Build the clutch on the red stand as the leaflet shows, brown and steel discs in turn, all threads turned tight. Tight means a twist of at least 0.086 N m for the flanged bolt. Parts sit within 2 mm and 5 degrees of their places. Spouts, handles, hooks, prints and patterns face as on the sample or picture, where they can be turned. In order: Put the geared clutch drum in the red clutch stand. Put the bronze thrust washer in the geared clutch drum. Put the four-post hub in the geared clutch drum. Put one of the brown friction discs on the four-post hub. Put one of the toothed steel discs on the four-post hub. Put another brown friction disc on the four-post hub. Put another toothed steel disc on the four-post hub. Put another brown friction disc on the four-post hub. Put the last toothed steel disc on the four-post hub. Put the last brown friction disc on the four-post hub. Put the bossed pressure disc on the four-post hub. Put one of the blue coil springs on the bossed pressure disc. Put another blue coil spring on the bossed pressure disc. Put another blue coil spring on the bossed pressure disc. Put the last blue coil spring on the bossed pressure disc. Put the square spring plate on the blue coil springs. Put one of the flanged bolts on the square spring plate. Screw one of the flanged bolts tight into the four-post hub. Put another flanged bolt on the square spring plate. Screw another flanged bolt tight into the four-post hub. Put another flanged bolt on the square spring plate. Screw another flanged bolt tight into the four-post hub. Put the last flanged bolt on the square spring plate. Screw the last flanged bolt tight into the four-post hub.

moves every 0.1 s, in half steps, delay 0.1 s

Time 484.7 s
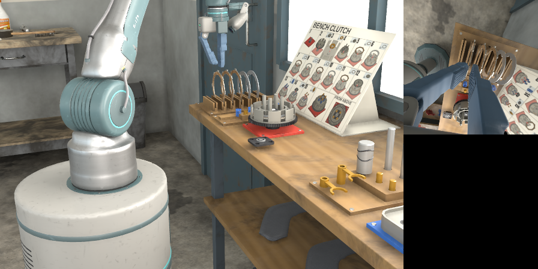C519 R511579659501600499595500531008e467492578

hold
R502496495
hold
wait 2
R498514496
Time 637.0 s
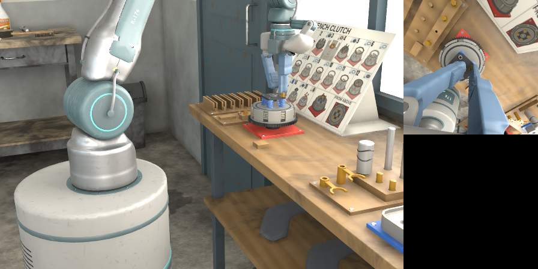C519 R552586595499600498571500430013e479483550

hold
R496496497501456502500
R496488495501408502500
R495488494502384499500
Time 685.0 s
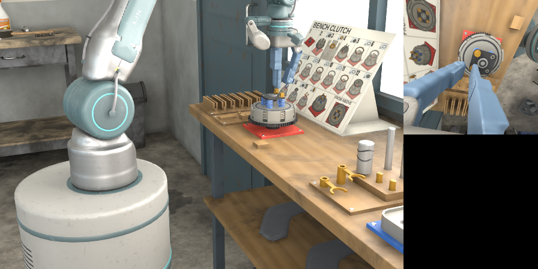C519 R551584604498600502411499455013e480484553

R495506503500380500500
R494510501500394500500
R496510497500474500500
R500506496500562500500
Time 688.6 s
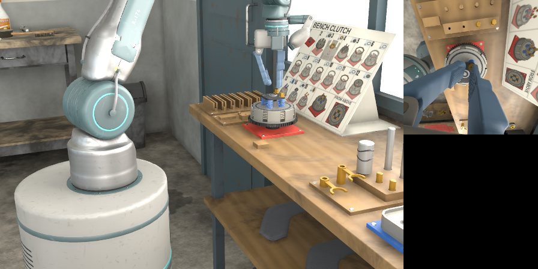C519 R549585603500600498599500514013e478483552

R502496495502380499500
R502498495500380500500
R503498496500378500500
R505498497500378500500
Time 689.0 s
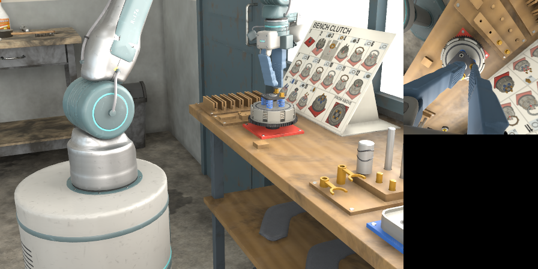C519 R550584602501600500554499584013e477483551

R505498497500378500500
R504500498500380500500
R503498501500380500500
R503498501500378500500
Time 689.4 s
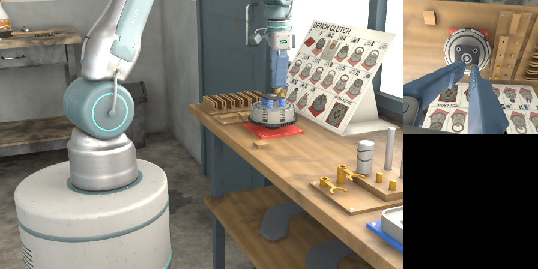C519 R551585602501600501471499596013e478483551

R501498502500378500500
R501498502500378500500
R500496504500378500500
R499498503500378500500
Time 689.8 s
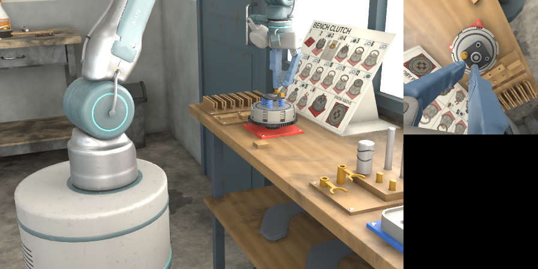C519 R552584603500600502408499539013e479484552

R497498504500380500500
R496498502501380502500
R496498502501378502500
R496500502500378500500
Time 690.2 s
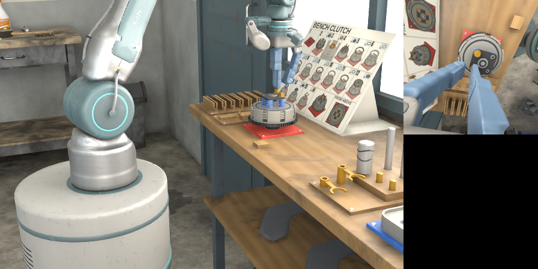C519 R551585604497600501410498456013e480485553

R495504503502380499500
R494510501502396499500
R497510499500474500500
R500506496498562501500
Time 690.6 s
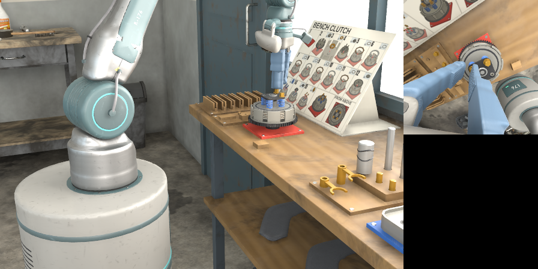C519 R551586604497600501466500406013e480485553

R502508495498612501500
R502508495500624500500
R502506495500624500500
R501506493500624500500
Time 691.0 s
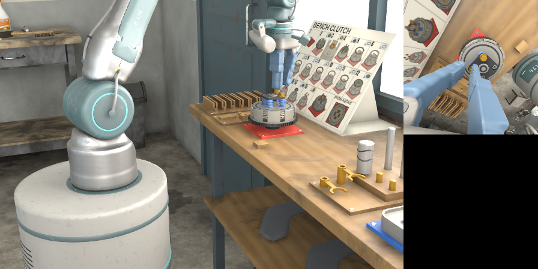C519 R551586604498600502411499454013e481485553

R501506493499624498500
R499506494499624498500
R499506494499624498500
R499506494500624500500
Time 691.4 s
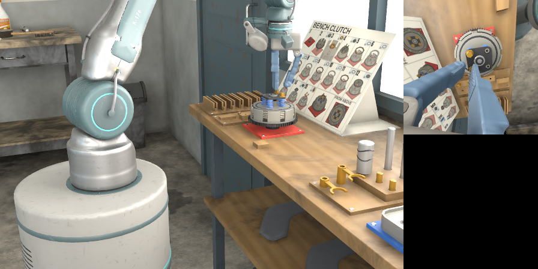C519 R551586603499600502407499537013e479484552

R499506494500624500500
R497506495500626500500
R494506496499626498500
R492506497499624498500
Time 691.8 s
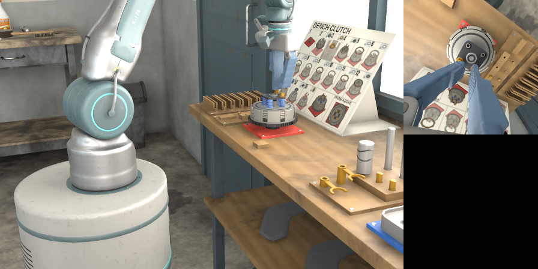C519 R551586602500600502469499595013e479484552

R493506499500624500500
R494506501500624500500
R494506501500624500500
R495506503500624500500
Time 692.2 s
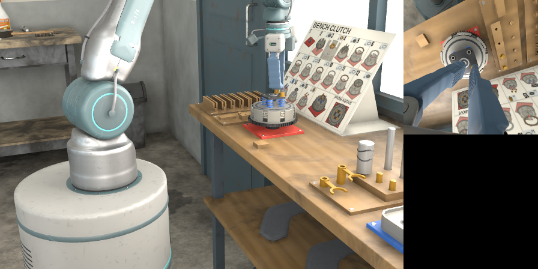C519 R550586602501600500552500585013e478484552

R495506503500624500500
R497506504500624500500
R498506505500624500500
R498506505498624501500
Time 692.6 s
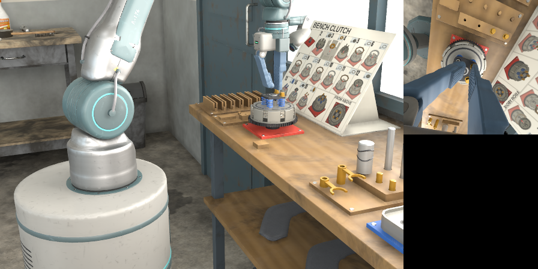C519 R549586603500600499599500515013e478484553

R500506504498624501500
R500506504500616500500
R499506503502576499500
R498506501500532500500
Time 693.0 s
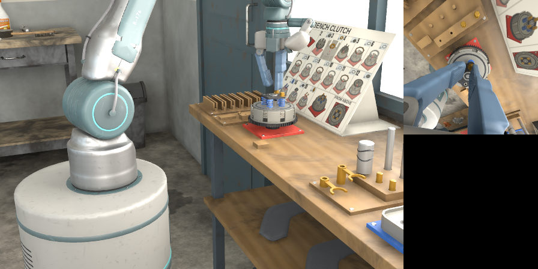C519 R550586604499600499579500439013e479485553

R498506501500508500500
hold
R497504499500494500500
R496496497500452500500
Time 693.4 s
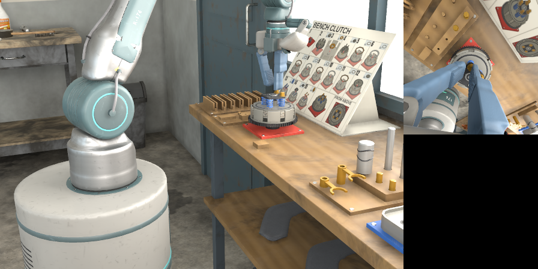C519 R550586604499600499575500434013e479485554

R496490495500408500500
R496488495502384499500
R495492494500380500500
R497496493500378500500
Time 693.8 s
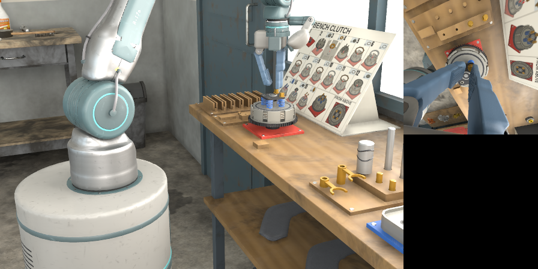C519 R549585603500600499600500492013e478484552

R500496496500378500500
R502496495502378499500
R503498496502380499500
R503498496500380500500
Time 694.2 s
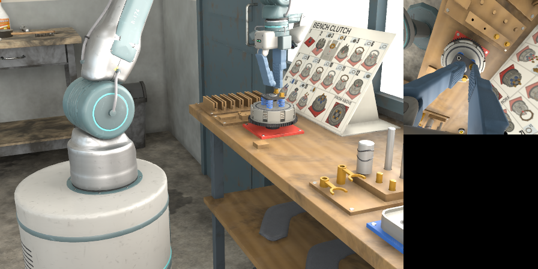C519 R550585602501600500570499571013e477483551

R505498496500378500500
R505498497500378500500
R504498498500378500500
R503498501500378500500
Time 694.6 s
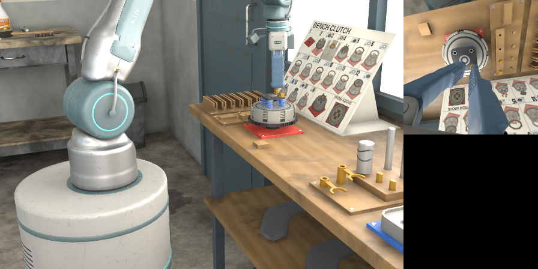C519 R551585602501600501492499600013e478483551

R503498501500380500500
R501498502500380500500
R501498502500378500500
R499498503500378500500
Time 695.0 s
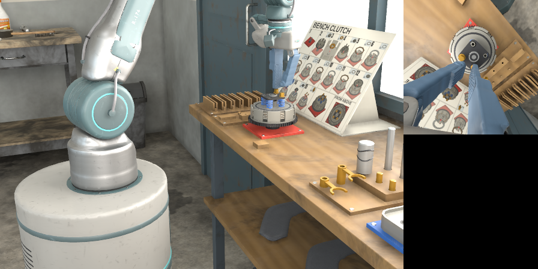C519 R551585603500600502419499558013e479484552

R499498503500378500500
R497498504500378500500
R497498504500378500500
R496498502501380502500
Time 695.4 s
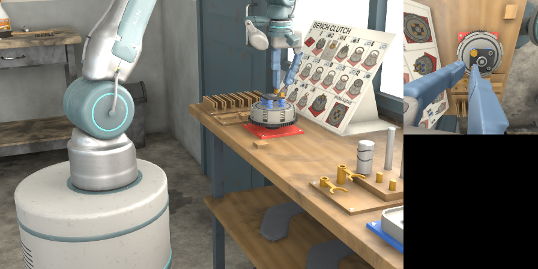C519 R551585604498600502403499475013e480484553

R496498502501380502500
R494504501500380500500
R494510501502394499500
R497510499502474499500
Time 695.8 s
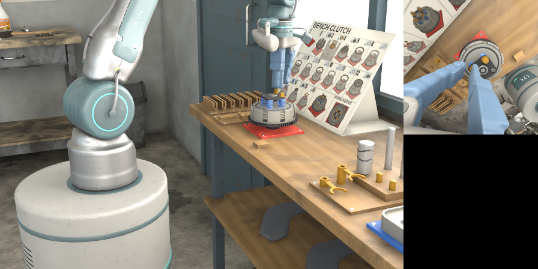C519 R551586604497600500455499411013e480485553

R501506497500562500500
R502508495498612501500
R504508494498624501500
R502506495500624500500
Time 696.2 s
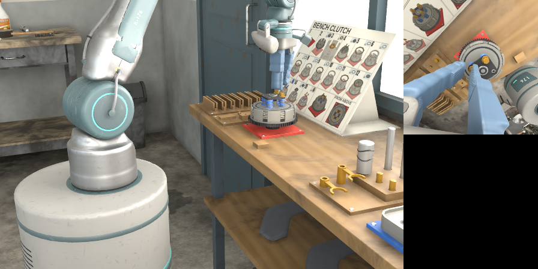C519 R551586604497600501423499436013e481485553

R502506495499624498500
R501506493499624498500
R501506493499626498500
R501506493499626498500
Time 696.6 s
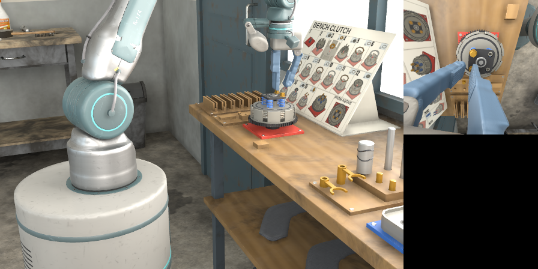C519 R551586603499600502401498517013e480484552

R499506494500624500500
R497506495502624499500
R495506494499624498500
R493506495499624498500
